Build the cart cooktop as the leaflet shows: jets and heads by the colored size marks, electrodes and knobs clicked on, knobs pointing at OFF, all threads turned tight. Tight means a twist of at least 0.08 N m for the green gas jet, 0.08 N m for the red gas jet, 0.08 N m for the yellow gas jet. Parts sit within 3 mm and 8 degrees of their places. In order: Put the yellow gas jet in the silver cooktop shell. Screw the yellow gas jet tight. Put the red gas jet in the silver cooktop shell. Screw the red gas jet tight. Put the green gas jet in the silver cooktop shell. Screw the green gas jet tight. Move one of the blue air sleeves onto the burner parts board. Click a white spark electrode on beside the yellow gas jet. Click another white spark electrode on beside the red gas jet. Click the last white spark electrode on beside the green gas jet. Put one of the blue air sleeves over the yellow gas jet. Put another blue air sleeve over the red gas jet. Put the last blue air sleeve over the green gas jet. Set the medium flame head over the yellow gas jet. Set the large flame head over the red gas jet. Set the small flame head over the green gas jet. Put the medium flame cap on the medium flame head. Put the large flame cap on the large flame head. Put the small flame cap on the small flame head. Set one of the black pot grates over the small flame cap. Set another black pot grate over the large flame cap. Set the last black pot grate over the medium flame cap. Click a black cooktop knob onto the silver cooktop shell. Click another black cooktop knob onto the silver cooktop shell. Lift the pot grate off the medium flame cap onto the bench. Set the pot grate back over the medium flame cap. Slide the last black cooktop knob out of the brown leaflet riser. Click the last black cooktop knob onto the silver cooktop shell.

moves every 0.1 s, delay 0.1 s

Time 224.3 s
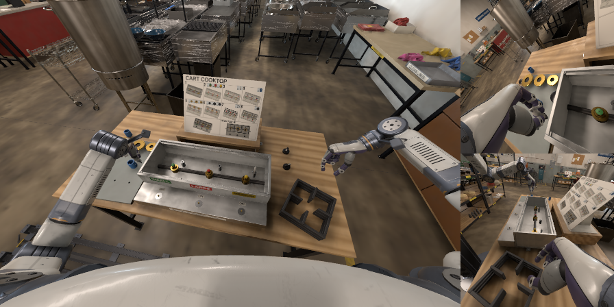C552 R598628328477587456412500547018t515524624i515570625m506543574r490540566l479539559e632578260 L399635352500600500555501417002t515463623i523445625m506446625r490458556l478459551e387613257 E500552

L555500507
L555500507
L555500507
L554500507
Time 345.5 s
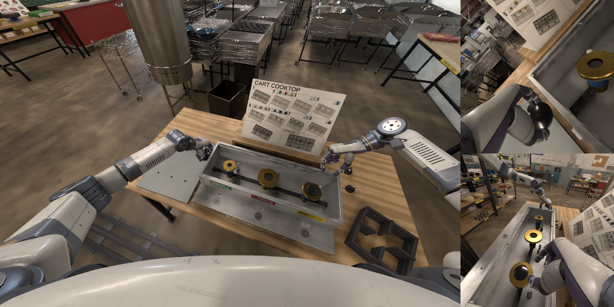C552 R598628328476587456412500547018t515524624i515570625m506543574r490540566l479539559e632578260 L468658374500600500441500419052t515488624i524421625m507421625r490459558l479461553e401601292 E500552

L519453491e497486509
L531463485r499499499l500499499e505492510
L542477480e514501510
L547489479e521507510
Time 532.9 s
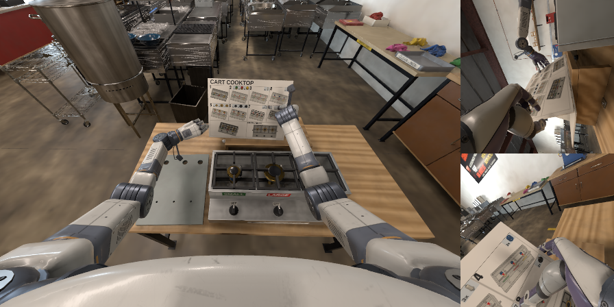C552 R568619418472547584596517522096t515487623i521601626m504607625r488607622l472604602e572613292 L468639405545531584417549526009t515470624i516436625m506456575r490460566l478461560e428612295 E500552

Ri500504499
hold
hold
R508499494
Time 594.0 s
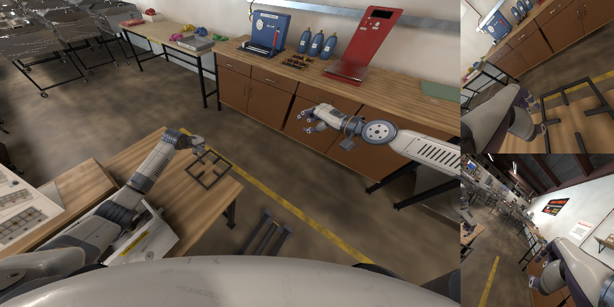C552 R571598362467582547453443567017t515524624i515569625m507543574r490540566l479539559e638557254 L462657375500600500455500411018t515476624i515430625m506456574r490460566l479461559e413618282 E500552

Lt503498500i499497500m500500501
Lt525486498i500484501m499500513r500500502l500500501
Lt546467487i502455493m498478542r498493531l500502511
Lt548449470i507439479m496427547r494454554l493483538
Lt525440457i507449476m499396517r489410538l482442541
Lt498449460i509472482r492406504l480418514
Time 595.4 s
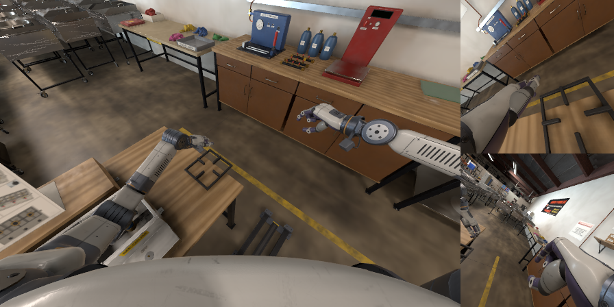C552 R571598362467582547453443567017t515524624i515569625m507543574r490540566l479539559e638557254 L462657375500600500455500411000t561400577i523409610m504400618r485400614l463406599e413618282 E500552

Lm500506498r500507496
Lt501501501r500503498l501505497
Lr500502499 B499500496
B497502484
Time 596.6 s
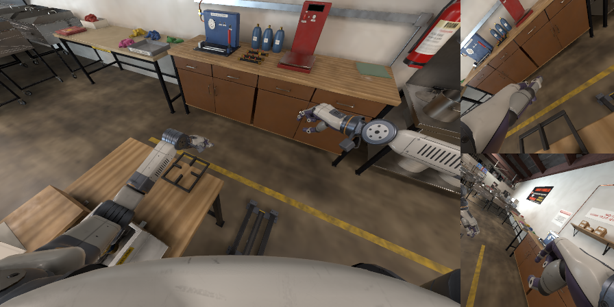C552 R570598362467582547453442567017t515524624i515569625m507543574r490540566l479539559e638557255 L462657375500600500455500411000t564404580i523420605m504416612r487422606l469431591e413618282 E500552

hold
hold
hold
hold
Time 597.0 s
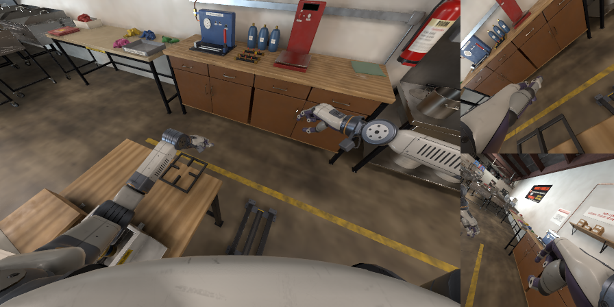C552 R571598362467582547453443567017t515524624i515569625m507543574r490540566l479539559e638557254 L462657375500600500455500411000t564404580i523420605m504416612r487422606l469431591e414618281 E500552

L500509499
L500520500
L500530500
L500533500
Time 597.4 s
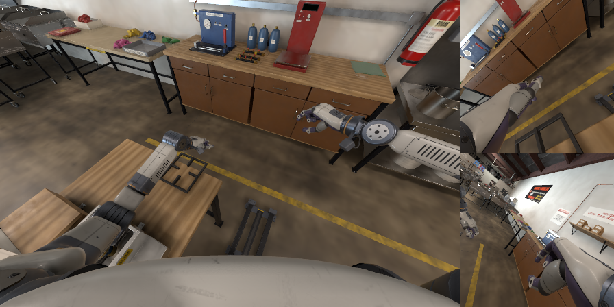C552 R571598362467582547453443567017t515524624i515569625m507543574r490540566l479539559e638557255 L462661375500600500455500411000t564404580i523420605m504416612r487422606l469431591e414619281 E500552

L501535498
L501534498
L500532499
L500530499
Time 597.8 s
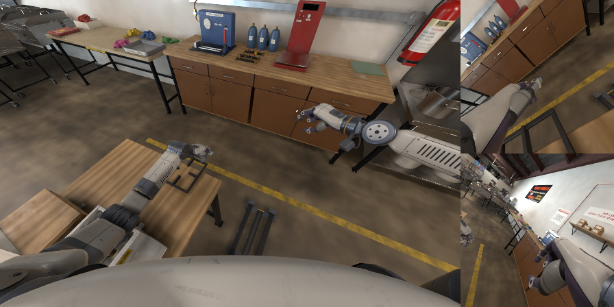C552 R571598362467582547453443567017t515524624i515569625m507543574r490540566l479539559e638557254 L462675375500600500455500411000t564404580i523420605m504416612r487422606l469431591e417621279 E500552

L500524499
L500518499
L500514500
L500513499
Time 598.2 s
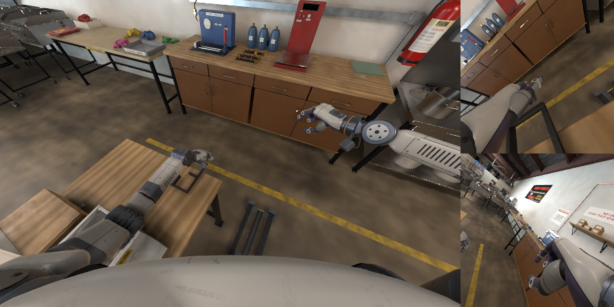C552 R571598362467582547453443567017t515524624i515569625m507543574r490540566l479539559e638557254 L462685374500600500455500411000t564404580i523420605m504416612r487422606l469431591e420622279 E500552

L499512498
L498510497
L497506496
L497502495
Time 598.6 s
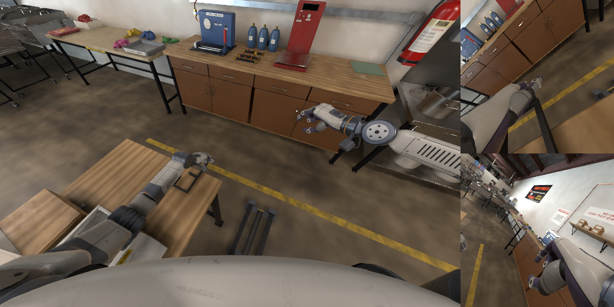C552 R571598362467582547453443567017t515524624i515569625m507543574r490540566l479539559e638557254 L462690374500600500455500411000t564404580i523420605m504416612r487422606l469431591e421622279 E500552

hold
hold
hold
Li500513493m500514492r501513492l501511493
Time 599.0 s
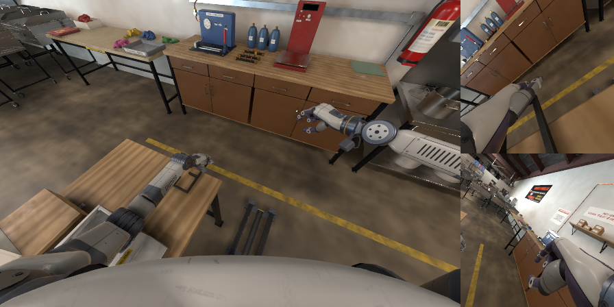C552 R571598362467582547453443567017t515524624i515569625m507543574r490540566l479539559e638557254 L461691373500600500455500411000t564404580i523420605m504416612r487422606l469431591e420623278 E500552

hold
Li500512492m501513492r501513492l501510493
Li499510491m501511490r500511490l500500501
Li499509491m500510490r500510490l500498502
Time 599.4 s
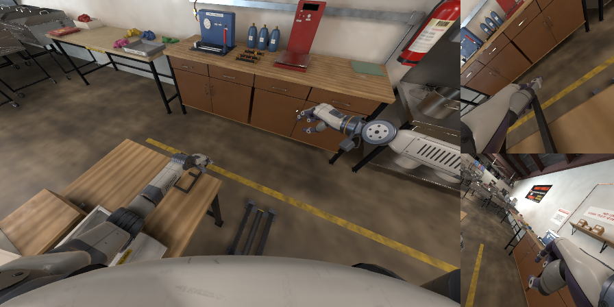C552 R571598362467582547453443567017t515524624i515569625m507543574r490540566l479539559e638557254 L461691372500600500455500411000t564404580i523433597m505431603r488436597l470442584e420623277 E500552

Li500508490m500509489r500508489
Li500506490m500507489r500507489
Li500506490m500507489r500506489
Li500500501m500507488r500500501
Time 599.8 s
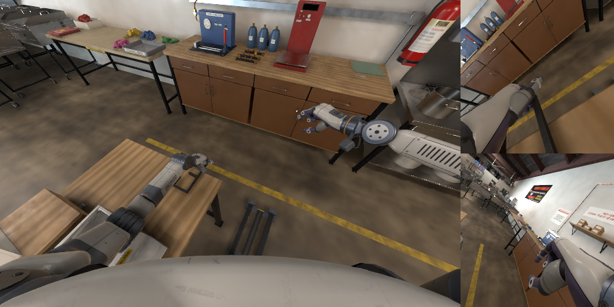C552 R571598362467582547453443567017t515524624i515569625m507543574r490540566l479539559e638557254 L461691372500600500455500411000t564404580i523443584m505442588r488446584l470440587e420623278 E500552

Lm500507488
Li500499502m500505490r500499502l500502498
Lm500500499
Lm500500499l500503498
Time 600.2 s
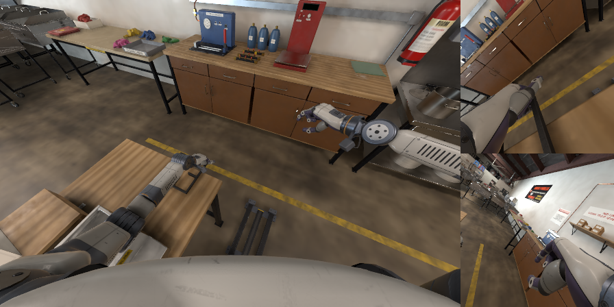C552 R571598362467582547453443567017t515524624i515569625m507543574r490540566l479539559e638557254 L461691372500600500455500411000t565404580i522444585m505450579r488446585l470440586e420623277 E500552

Li500502497m500501498r500501497l500503498
Li500502496m500501497r500502497l501503497
Li500502496m500501496r500502496l501503497
Li500502496m500501496r500502497l501503497
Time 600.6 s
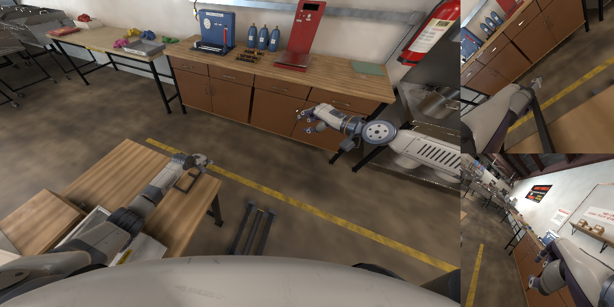C552 R571598362467582547453443567017t515524624i515569625m507543574r490540566l479539559e638557254 L461691372500600500455500411000t565404580i522446582m505449581r488448582l470444582e420623277 E500552

Lr500502497
Li500502496m500501496r500501497
Lm500501496r500501497l500501499
Li500501496m500501496r500501497l500501499
Li500501496m500501496r500501497
Lr500501497l500501499
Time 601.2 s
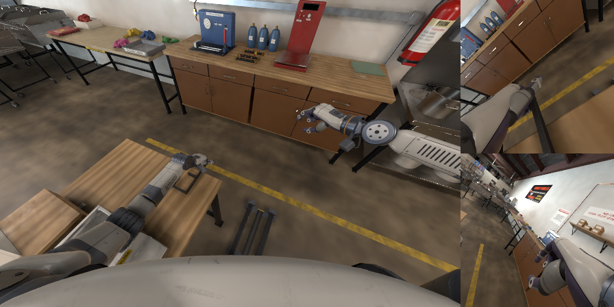C552 R571598362467582547453443567017t515524624i515569625m507543574r490540566l479539559e638557254 L461691372500600500455500411000t565404579i522448578m505451578r488450578l471447579e420623277 E500552

hold
Lm500501497l500501499
L500497499l500501499
L499496499r500501498
Li500501497l500501499
hold
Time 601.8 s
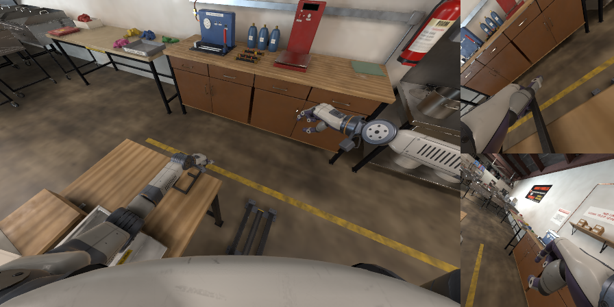C552 R571598362467582547453443567017t515524624i515569625m507543574r490540566l479539559e638557254 L461691372501600500455500411000t565404579i522448577m505451577r488451577l471449578e420623277 E500552

Ll500501499
Lr500501498
Lt500501501i500501500m501500500r500500501
L501498500501501502500i500498508m500495511r500498508l500497503
Lt500501501i500486519m500484522r500489516l499495505
Lt499500500i500481520m499479524r500485518l499492507
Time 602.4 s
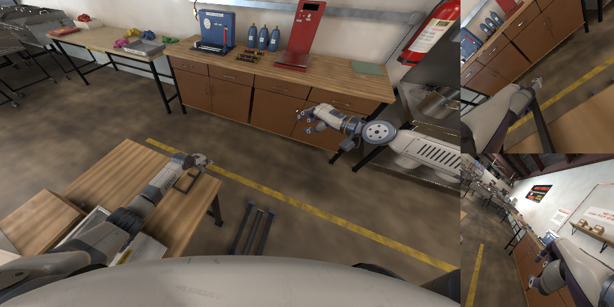C552 R571598362467582547453443567017t515524624i515569625m507543574r490540566l479539559e638557254 L461691372500600500455500411000t566405580i522449579m505451580r488451580l471449578e420623277 E500552

Li501483514m500486514l499493505
Li501492505m500489507r499490508l499494503
Ll499495502
L500499500
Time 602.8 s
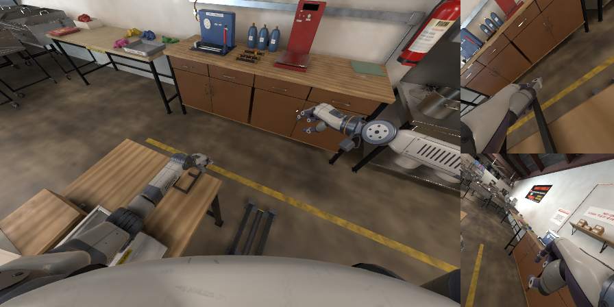C552 R571598362467582547453443567017t515524624i515569625m507543574r490540566l479539559e638557254 L461690372500600500454500411000t564405580i523430599m505431604r488435599l470440587e420623277 E500552

hold
L499500499i500489505m500488506r499489505l498491503
L499501499l498490503
L499502498i500491504m500490505r500491504l499491504
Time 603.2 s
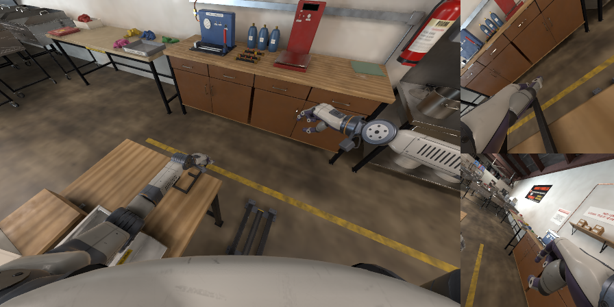C552 R571598362467582547453443567017t515524624i515569625m507543574r490540566l479539559e638557254 L461690373499600500454500411000t564405580i523425602m505422608r487428603l468433590e420623278 E500552

Ll500500501
L499501498r500499501l501503500
L498500497l501504499
L497500495
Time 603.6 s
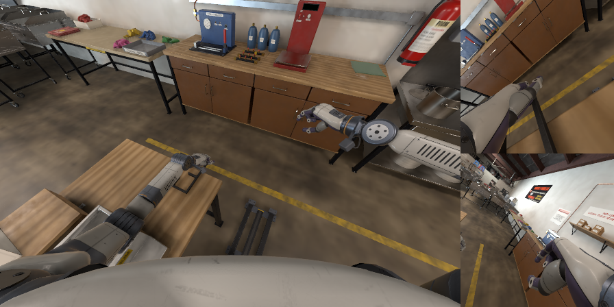C552 R571598362467582547453443567017t515524624i515569625m507543574r490540566l479539559e638557254 L461690372499600500454500411000t564405580i523420605m505416611r487422606l468430591e420623277 E500552

L496500494
L497500496
L498500498
hold
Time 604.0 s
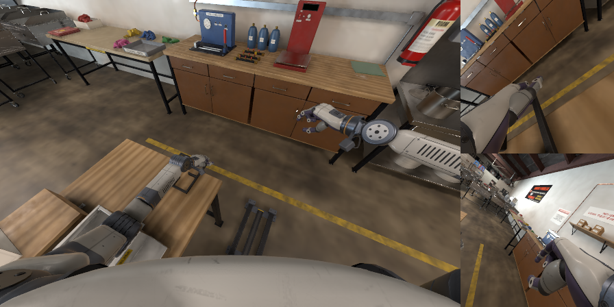C552 R571598362467582547453443567017t515524624i515569625m507543574r490540566l479539559e638557254 L460690370499600500454500411000t564405580i523420605m505416611r487422606l468431591e418623275 E500552

hold
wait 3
L500502501
hold
L501501500
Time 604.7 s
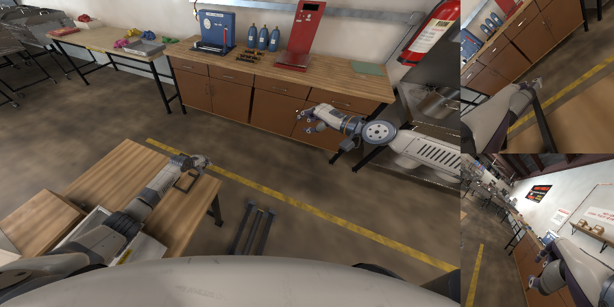C552 R571598362467582547453443567017t515524624i515569625m507543574r490540566l479539559e638557254 L459691370499600500454500411000t564405580i523420605m505416611r487422606l468431591e418623275 E500552

hold
hold
L499500500i500513493m500514492r501513492l501511493
L499500499500499499500
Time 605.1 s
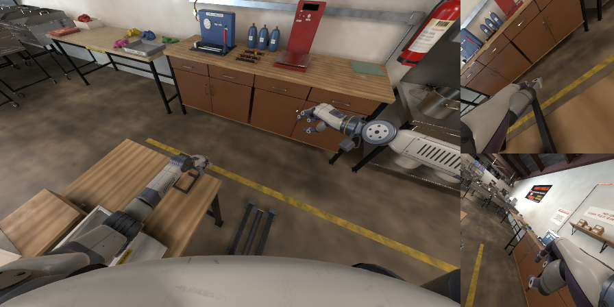C552 R571598362467582547453443567017t515524624i515569625m507543574r490540566l479539559e638557254 L460691370499600500454500411000t564405580i523420605m505416611r487422606l468431591e418623275 E500552

Li499512492m500514492r501513492l501510493
Li499510491m500512490r500511490l500500501
L499500500i500509491m500510490r500510490
Li500508490m500509489r500508489
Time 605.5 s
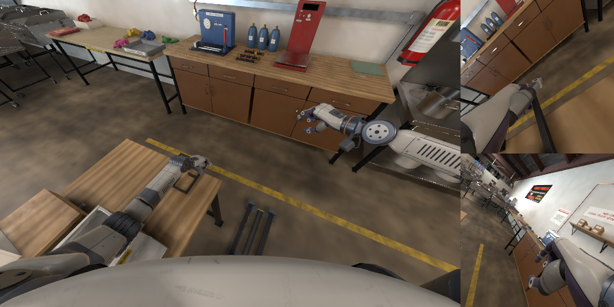C552 R571598362467582547453443567017t515524624i515569625m507543574r490540566l479539559e638557254 L460691370500600500455500411000t564405580i522433597m505431602r488436597l469442584e418624275 E500552

Li500507490m500507489r501506489
Li500506490m500507489r501506489
Li500506489m500507488r500506489
Li500506489m500506488r500506488
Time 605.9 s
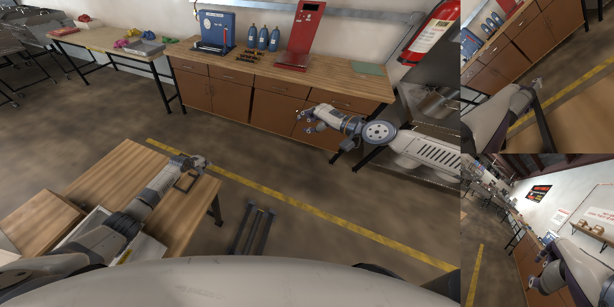C552 R571598362467582547453443567017t515524624i515569625m507543574r490540566l479539559e638557254 L459691370500600500455500411000t564405580i522444583m505443588r488447583l469440587e418624275 E500552

Li500499502m500506487r500505488
Li500500501m500499500r500500501l501502498
Lt498499500i500500499m500500499r499500500
Lt496498499i500500498m500500499r500500499l500503498
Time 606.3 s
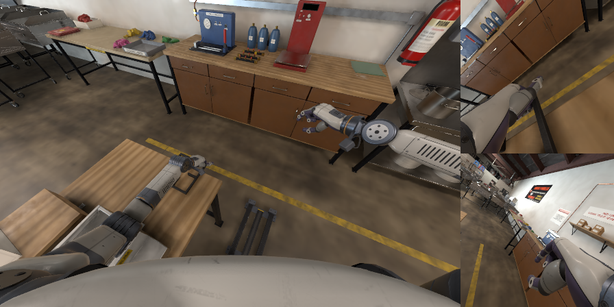C552 R571598362467582547453443567017t515524624i515569625m507543574r490540566l479539559e638557254 L459691370500600500455500411000t564405580i522449576m505451573r488453569l469440587e418623275 E500552

Lt495497499i500501498m500500498r500500498l500503497
Lt495497499i500501497m500500497r500500498l500503497
Lt495498499m500500497r500500498l500503497
L499498500t497499500i500501497m500500496r500500497
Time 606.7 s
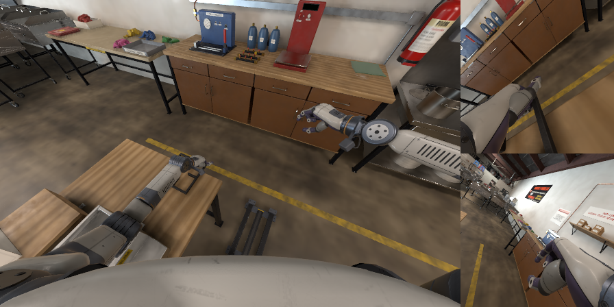C552 R571598362467582547453443567017t515524624i515569625m507543574r490540566l479539559e638557254 L459691370500600500455500411000t561402579i522450574m505450573r488453569l470443583e418623275 E500552

L499492499t500501500i500500497m500500496r500500497
L499485498t504502501i500500497m500500497r500500497
L499480498t506503501i500500497m500500497r500500497
L499478498i500500497m500500497r500500497l501501499
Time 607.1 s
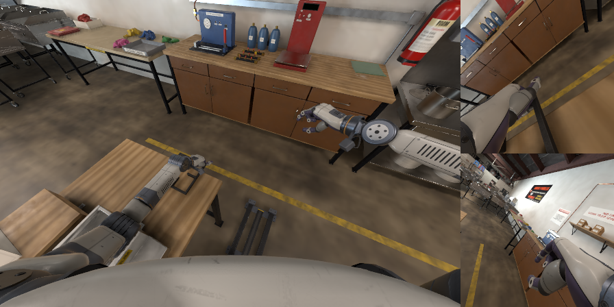C552 R571598362467582547453443567017t515524624i515569625m507543574r490540566l479539559e638557254 L459690369500600500455500411000t559402579i522450570m505450568r488453567l470445582e417623274 E500552

L499478497i500500497m500500497r500500497l501501499
L499479497i500500497m500500497r500500497l500501499
L498480496i501500497m500499497l500501499
L498480496i501500497m500499497r500500497l500501499
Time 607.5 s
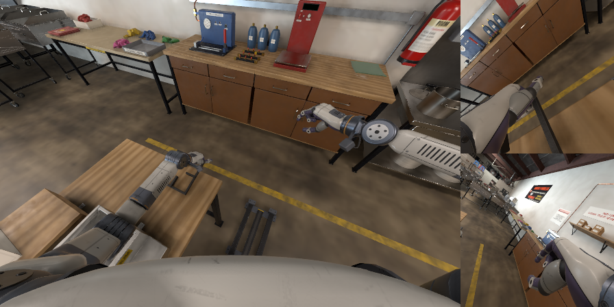C552 R571598362467582547453443567017t515524624i515569625m507543574r490540566l479539559e638557254 L459682369500600500455500411000t565405580i522450567m505450565r488452565l471446581e414623273 E500552

L498481495m500499497l500501499
L498481494i500500497m500499497l500501499
L497481493m500499497r500500497l500501499
L497482492m500499497l500501499
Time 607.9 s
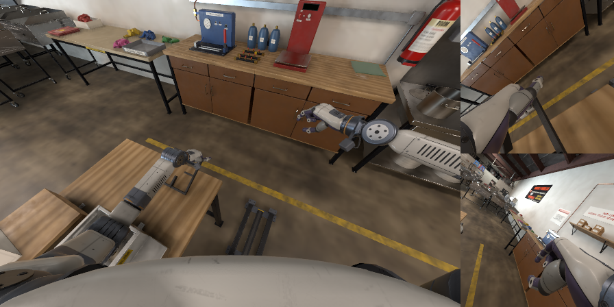C552 R571598362467582547453443567017t515524624i515569625m507543574r490540566l479539559e638557254 L458675367500600500455501411000t565405580i523451565m505451563r488452563l470447581e410622271 E500552

L496482492i500500497m500499497l500501499
L496482492m500499497l500501499
L495482491i500499497m500499497r500500497l500501498
L496483490i500499497m500499497
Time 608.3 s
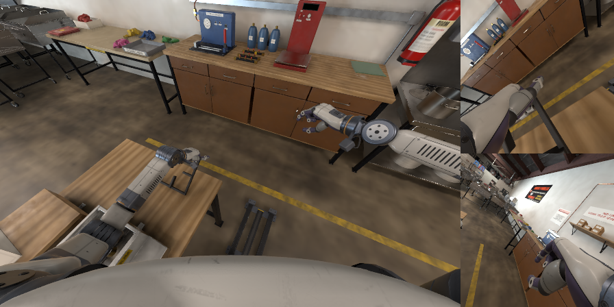C552 R571598362467582547453443567017t515524624i515569625m507543574r490540566l479539559e638557254 L456668364501600501455501411000t566405580i523452564m505452561r488453562l470448580e407621269 E500552

L496484490m500499497l500501498
L496486491i500499497m500499497
L498490494i500499497m500499497r500499497
Lm500499497l500501498
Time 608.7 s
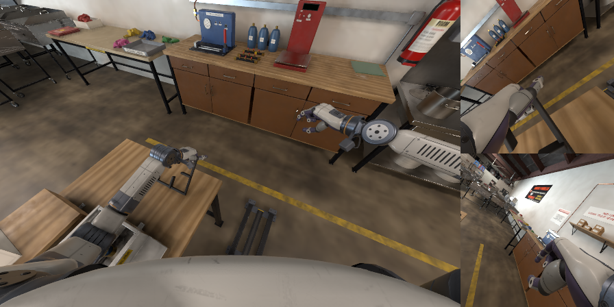C552 R571598362467582547453443567017t515524624i515569625m507543574r490540566l479539559e638557254 L454661360501600501455501411000t566406580i523454563m505453560r488454561l470449578e403621266 E500552

Li500499497m500499497r500499497
Li500499497m500499497
L500497499i500499497m500499497r500499497l501501498
L498493495i500498497m500499497
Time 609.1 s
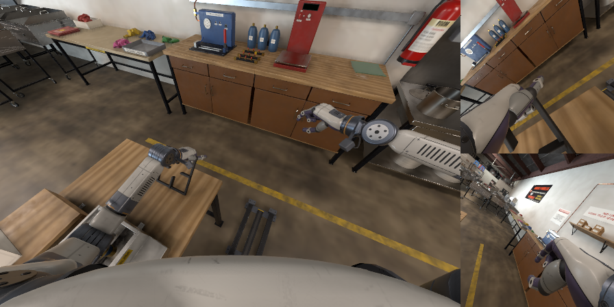C552 R571598362467582547453443567017t515524624i515569625m507543574r490540566l479539559e638557254 L454660359501600500455501411000t566406580i522455562m505454558r488454559l470450576e402620266 E500552

L495488490502500501500i500498497m500499497
L494486487503500500500i500498497m500499497r499499497l500501498
L493486486i501498497m500499497
L493487486502500500500i501498497m500499497
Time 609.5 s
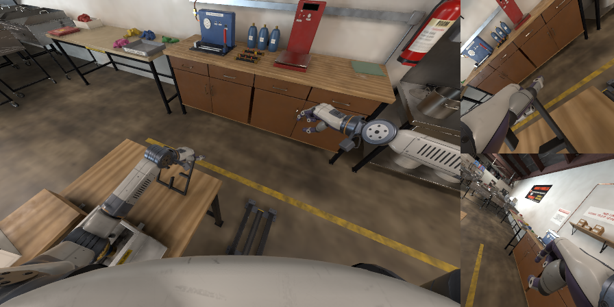C552 R571598362467582547453443567017t515524624i515569625m507543574r490540566l479539559e638557254 L452657356502600502455503411000t567406579i522455561m505454557r488455558l471451575e399620263 E500552

L493488487502500500500i501499497m500499497r500499497l500501498
L493489486502500500500i500499497
L493490486502500500500i500499497m500499497
L493490485503500500500i500499497r500499497l500501498
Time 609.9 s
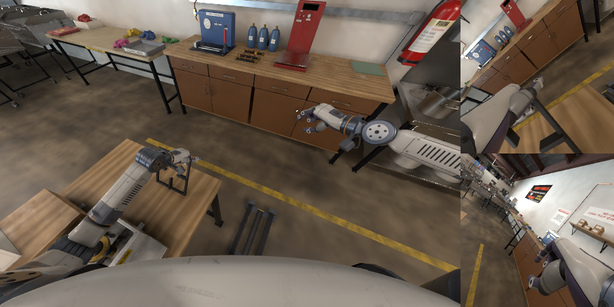C552 R570598362467582547453443567017t515524624i515569625m507543574r490540566l479539559e638557254 L450653351503600505455506411000t567406579i523456559m505455555r487455556l471452574e394618257 E500552

L492491485503499499500m500498497
L492491484504499499500
L492492484504500500500i500498499r500499497
L493492484504500500500l500501498
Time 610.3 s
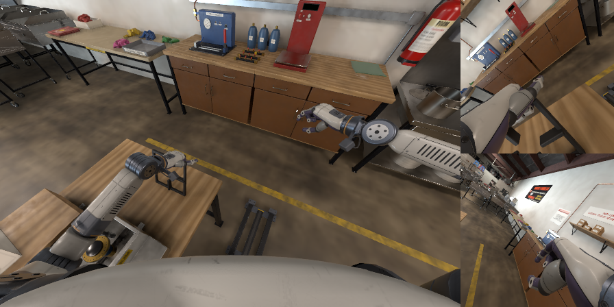C552 R570598362467582547453443567017t515524624i515569625m507543574r490540566l479539559e638557254 L447649345505599509455510411000t567406579i523455557m505455554r488456555l471453573e390616250 E500552

L493492484504500500500i500498499
L493491486504500500500
L494490489503500500500i500498499r500499497
L497489492l500501498
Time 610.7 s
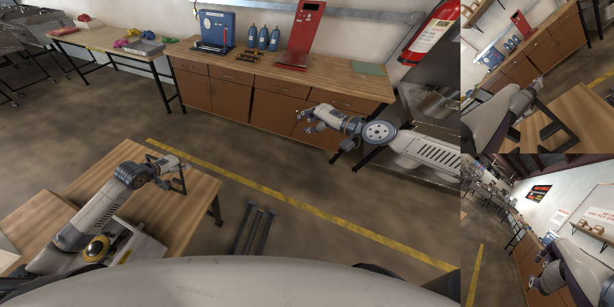C552 R571598362467582547453443567017t515524624i515569625m507543574r490540566l479539559e638557254 L444647339507599513455515412000t566405579i523454556m505455554r488456554l471454573e385613242 E500552

L498488495
L499486496
L499486496501500503500
L499487497
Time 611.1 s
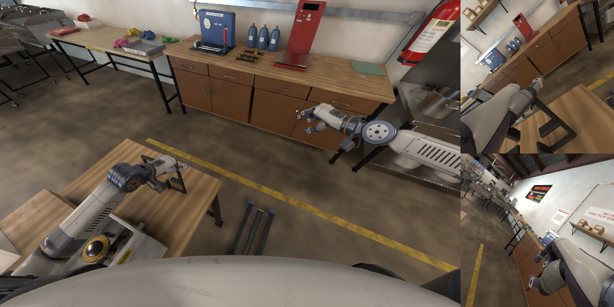C552 R571598362467582547453443567017t515524624i515569625m507543574r490540566l479539559e638557254 L443644336509598515456517412000t566405579i523454557m505455554r488456553l471454572e382611239 E500552

L499489497l500501498
L499492498
hold
Lr500499497
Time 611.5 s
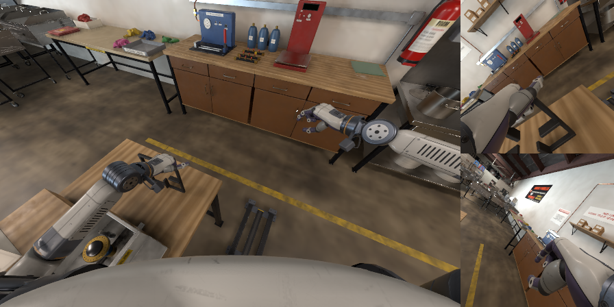C552 R571598362467582547453443567017t515524624i515569625m507543574r490540566l479539559e638557254 L442640335509598515456518412000t566405579i523454557m505455553r488456553l471455572e381610239 E500552

hold
L500495500500500503500
L500486503498500504500
L498476506496500505500
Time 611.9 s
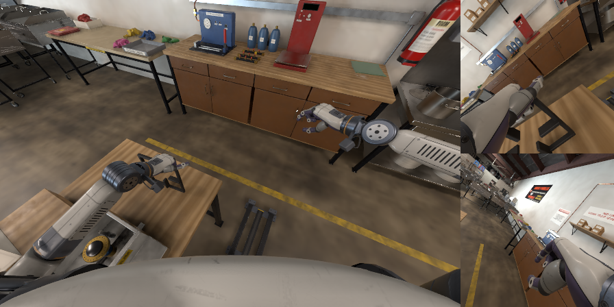C552 R571598362467582547453443567017t515524624i515569625m507543574r490540566l479539559e638557254 L442640335508599515456517412000t566405579i523454556m505455553r488456552l471455572e381610239 E500552

L492472507495497505500
L485475507496494504500
L479480507499491503500
L475483507501489503500
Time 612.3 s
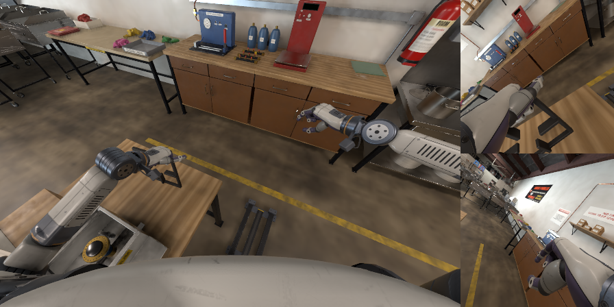C552 R571598362467582547453443567017t515524624i515569625m507543574r490540566l479539559e638557254 L440633338505599510458511410000t566405579i523454557m505455553r488456552l471455572e380607247 E500552

L473484506502488503500
L473485506503488502500
L474485506503489502500
L474485506502489502500
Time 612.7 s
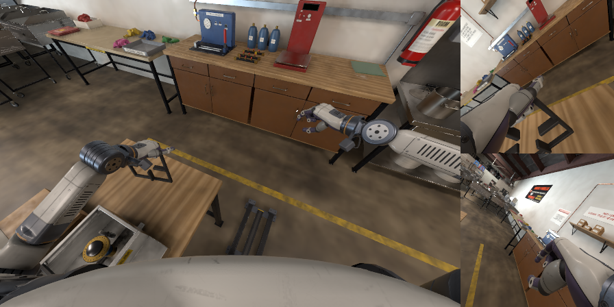C552 R571598362467582547453443567017t515524624i515569625m507543574r490540566l479539559e639557254 L428626342503599512474512404000t566405579i523454557m505455553r488457552l471455572e378605246 E500552

L473485506502488503500
L473485506502488503500
L474485506502488503500
L474485506502488502500
